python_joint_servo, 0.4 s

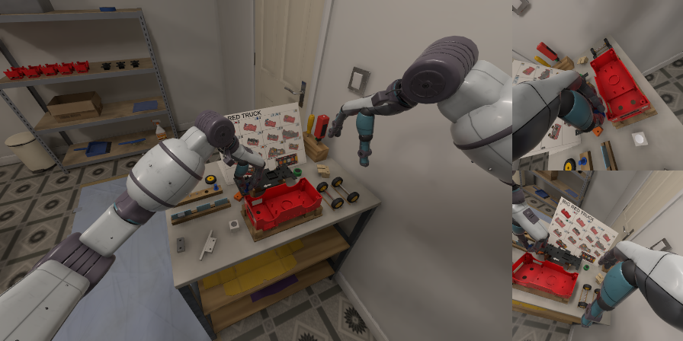R joints 82 58 -44 119 64 -84 33, 682 -245 340, 0 0 -100, 96 29 0, 119, tips 21 -14 152, 30 130 154, 6 130 154. L joints 67 26 -41 102 56 -89 -11, 705 45 154, -4 15 -99, -50 85 15, 0, tips 22 -46 152, 34 -67 154, 9 -66 154. Torso joints 489. Base. Camera 194 2 663, 76 2 -66, 2 -100 0
right.servo_j([1.433, 1.009, -0.777, 2.071, 1.119, -1.460, 0.583])
right.gripper.move(0.119)
right.move_thumb(0.021, -0.014, 0.152)
right.move_index(0.030, 0.130, 0.154)
right.move_middle(0.006, 0.130, 0.154)
left.servo_j([1.170, 0.462, -0.710, 1.788, 0.969, -1.556, -0.193])
left.gripper.move(0.000)
left.move_thumb(0.022, -0.046, 0.152)
left.move_index(0.034, -0.067, 0.154)
left.move_middle(0.009, -0.066, 0.154)
torso.move(0.489)
base.move(0.000, 0.000, 0.000)

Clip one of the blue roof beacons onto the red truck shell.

right.servo_j([1.434, 1.008, -0.776, 2.072, 1.118, -1.459, 0.584])
right.move_middle(0.006, 0.130, 0.155)
left.servo_j([1.194, 0.396, -0.796, 1.738, 1.010, -1.584, -0.331])
left.move_thumb(0.022, -0.052, 0.150)
left.move_index(0.033, -0.064, 0.153)
left.move_middle(0.008, -0.064, 0.153)
